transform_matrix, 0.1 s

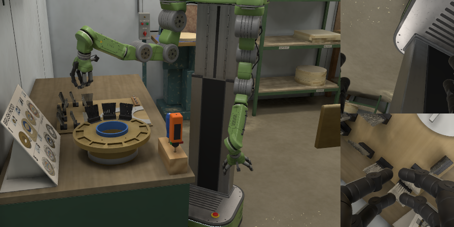R 511 -474 1049, -11 -30 -95, 17 93 -31, 6, tips 18 -12 144, 18 9 144, -18 10 143, -18 -10 143. L 88 215 556, -53 0 -85, 36 -90 -23, 126, tips 18 74 147, 18 -74 147, -18 -74 147, -18 74 147. Base. Camera 1836 622 1577, -84 -39 -37, -43 90 2
right matrix: -0.979 0.173 -0.111 0.511 0.198 0.934 -0.296 -0.474 0.052 -0.312 -0.949 1.049; gripper: 0.006; thumb: 0.018 -0.012 0.144; index: 0.018 0.009 0.144; middle: -0.018 0.010 0.143; ring: -0.018 -0.010 0.143
left matrix: 0.765 0.365 -0.531 0.088 0.432 -0.902 0.003 0.215 -0.478 -0.232 -0.847 0.556; gripper: 0.126; thumb: 0.018 0.074 0.147; index: 0.018 -0.074 0.147; middle: -0.018 -0.074 0.147; ring: -0.018 0.074 0.147
base: 0.000 0.000 0.000

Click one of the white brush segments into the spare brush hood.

right matrix: -0.861 0.499 -0.096 0.491 0.506 0.824 -0.253 -0.514 -0.047 -0.267 -0.963 1.040; gripper: 0.018; thumb: 0.018 -0.017 0.147; index: 0.018 0.017 0.147; middle: -0.018 0.017 0.147; ring: -0.018 -0.017 0.147
left matrix: 0.765 0.364 -0.531 0.088 0.432 -0.902 0.004 0.215 -0.478 -0.232 -0.847 0.556
